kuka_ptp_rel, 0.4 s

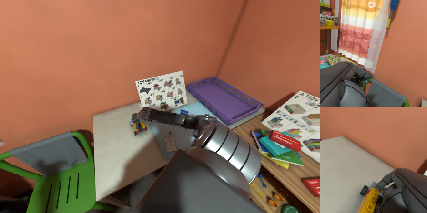R joints 12 50 -27 107 23 -58 63, 520 -292 842, 13 22 -97, 93 -36 5, 41, tips 13 2 105, 12 74 105, 5 38 52, -8 36 47, -18 35 43. L joints -23 68 56 128 89 -65 68, 427 345 1199, 35 -72 -60, -90 -43 -1, 81, tips 13 10 103, 18 -89 104, 3 -89 105, -11 -90 102, -24 -88 86. Torso joints 752. Base. Head -50 44. Camera 105 -62 1427, 47 -55 -69, -76 -65 0

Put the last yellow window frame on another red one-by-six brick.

R: PTP_REL {A1 -0.10, A2 -0.11, A3 -0.03, A4 -0.12, A5 -0.15, A6 0.13, A7 0.01}
R: GRIP(25.7)
R: SET_thumb({thumb_x -1.0, thumb_y 0.0, thumb_z 0.0})
L: PTP_REL {A1 0.00, A2 0.07, A3 -0.06, A4 -0.02, A5 -0.03, A6 0.06, A7 0.04}
